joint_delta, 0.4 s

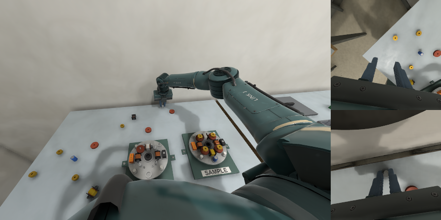R joints 87 21 -112 51 -86 60 -137, 652 -215 820, 22 -4 -97, -20 -98 -1, 14. L joints 104 84 -96 108 -86 97 -134, 381 429 980, 0 0 -100, 36 -93 0, 40. Torso joints 366. Base. Camera 107 -29 1300, 69 -26 -68, -35 -94 0

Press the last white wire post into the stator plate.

R502501500502500502501486 B500500500
